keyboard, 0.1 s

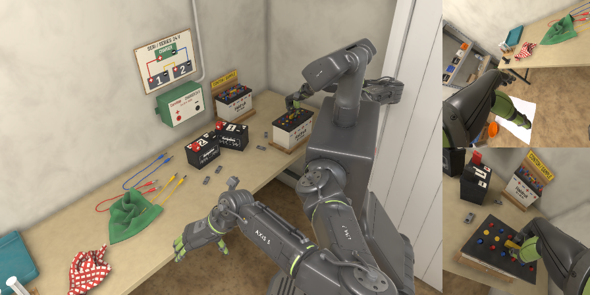R 258 882 1353, 0 100 0, -66 0 75, 3, tips 15 33 124, 16 56 126, 6 45 63, -10 43 56, -22 42 51. L -124 735 509, 0 100 -1, 99 -1 -12, 96, tips 15 12 123, 21 -106 124, 4 -106 125, -13 -107 122, -28 -104 102. Base. Camera 1040, -6 61 79, 99 10 0

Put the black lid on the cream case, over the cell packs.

R> f4 x3
